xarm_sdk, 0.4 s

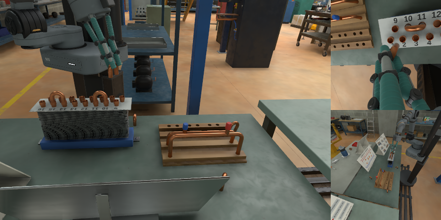R 246 374 276, -1 37 -93, 88 -44 -18, 18. Base. Camera 773 774 483, -80 -34 -49, -41 91 3
arm.set_servo_cartesian([246.5, 373.5, 276.2, -169.0, -18.5, 60.0])
arm.set_gripper_position(120)
base.move(0.0, 0.0, 0.0)

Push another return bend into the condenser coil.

arm.set_servo_cartesian([301.6, 319.3, 243.6, -169.0, -18.1, 57.9])
arm.set_gripper_position(92)
base.move(-0.1, 0.1, 0.0)
